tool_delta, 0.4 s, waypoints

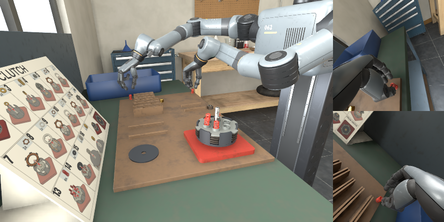R -196 231 901, 0 100 0, -94 0 -35, 17, tips 17 30 124, 25 63 125, 6 63 125, -13 40 67. L 122 255 952, -1 100 0, 66 1 -75, 19, tips 17 -29 124, 25 -65 125, 6 -64 125, -13 -40 67. Base. Camera 310, -2 38 92, 100 6 0

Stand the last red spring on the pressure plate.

R500500500500500500499t500500500i500500500m500500500r500500500 L500500517500500500501t500501500i500500500m500500500r500500500 B500500500
